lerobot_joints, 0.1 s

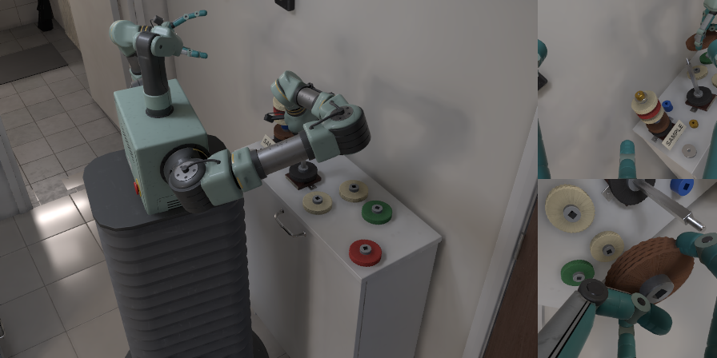R joints 109 17 -98 120 -125 85 -128, 446 35 234, 36 22 -91, 78 46 42, 77, tips 0 28 102, 49 27 146, -49 27 146. L joints 13 49 90 142 -103 124 -117, 239 382 421, 88 -47 -7, -47 -88 1, 142, tips 0 82 147, 71 -41 147, -71 -41 147. Torso joints 454. Base. Camera -183 -1300 1307, 27 72 -64, 93 -37 -2
{"right_j1.pos": 109.1, "right_j2.pos": 16.8, "right_j3.pos": -97.6, "right_j4.pos": 120.4, "right_j5.pos": -124.5, "right_j6.pos": 85.2, "right_j7.pos": -128.4, "right_grip.pos": 54, "right_thumb_x.pos": 0.0, "right_thumb_y.pos": 27.9, "right_thumb_z.pos": 101.9, "right_index_x.pos": 49.3, "right_index_y.pos": 26.6, "right_index_z.pos": 146.3, "right_middle_x.pos": -48.8, "right_middle_y.pos": 26.8, "right_middle_z.pos": 146.2, "left_j1.pos": 13.2, "left_j2.pos": 49.0, "left_j3.pos": 89.7, "left_j4.pos": 141.8, "left_j5.pos": -102.7, "left_j6.pos": 124.4, "left_j7.pos": -117.4, "left_grip.pos": 100, "left_thumb_x.pos": 0.0, "left_thumb_y.pos": 82.0, "left_thumb_z.pos": 146.6, "left_index_x.pos": 71.1, "left_index_y.pos": -41.0, "left_index_z.pos": 146.5, "left_middle_x.pos": -71.1, "left_middle_y.pos": -41.0, "left_middle_z.pos": 146.5, "t1.pos": 454.3, "forward.pos": 0.0, "left.pos": 0.0, "turn_left.pos": 0.0}

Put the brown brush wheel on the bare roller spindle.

{"right_j1.pos": 110.1, "right_j2.pos": 6.6, "right_j3.pos": -96.5, "right_j4.pos": 112.1, "right_j5.pos": -123.7, "right_j6.pos": 87.6, "right_j7.pos": -124.2, "right_grip.pos": 44, "right_thumb_x.pos": 0.0, "right_thumb_y.pos": 27.8, "right_thumb_z.pos": 101.9, "right_index_x.pos": 27.5, "right_index_y.pos": 24.7, "right_index_z.pos": 144.4, "right_middle_x.pos": -27.2, "right_middle_y.pos": 24.9, "right_middle_z.pos": 144.3, "left_j1.pos": 13.2, "left_j2.pos": 49.0, "left_j3.pos": 89.7, "left_j4.pos": 141.9, "left_j5.pos": -102.7, "left_j6.pos": 124.4, "left_j7.pos": -117.4, "left_grip.pos": 100, "left_thumb_x.pos": 0.0, "left_thumb_y.pos": 82.0, "left_thumb_z.pos": 146.6, "left_index_x.pos": 71.1, "left_index_y.pos": -41.1, "left_index_z.pos": 146.5, "left_middle_x.pos": -71.1, "left_middle_y.pos": -41.0, "left_middle_z.pos": 146.5, "t1.pos": 454.3, "forward.pos": 0.0, "left.pos": 0.0, "turn_left.pos": 0.0}
